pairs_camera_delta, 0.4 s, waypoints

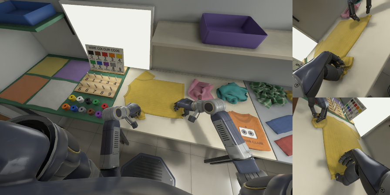R 215 94 684, 0 57 82, -64 -63 44, 36, tips 14 21 123, 22 72 126, 4 72 126, -13 73 122, -28 74 109. L -68 119 693, 2 55 83, -59 68 -44, 0, tips 17 -52 118, 25 -60 126, 4 -54 124, -12 -51 122, -27 -53 109. Base. Head 11 55. Camera 1411, 0 -57 -82

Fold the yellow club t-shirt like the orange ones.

R: position x=-8 y=+5 z=-5 rotation rx=-0.1 ry=-8.1 rz=-11.6 grip=+11 thumb thumb_x=+1 thumb_y=-6 thumb_z=+2 index index_x=-1 index_y=+6 index_z=+0 middle middle_x=+0 middle_y=+7 middle_z=+0 ring ring_x=+0 ring_y=+6 ring_z=+0 little little_x=+0 little_y=+7 little_z=+0 | L: position x=+0 y=+2 z=+1 rotation rx=-0.2 ry=+0.0 rz=+0.2 thumb thumb_x=+3 thumb_y=-24 thumb_z=-16 index index_x=-6 index_y=+26 index_z=-12 middle middle_x=+1 middle_y=+10 middle_z=-5 ring ring_x=+0 ring_y=+0 ring_z=+0 little little_x=+0 little_y=+0 little_z=+0 | base forward=+0 left=+0 turn_left=+0.0
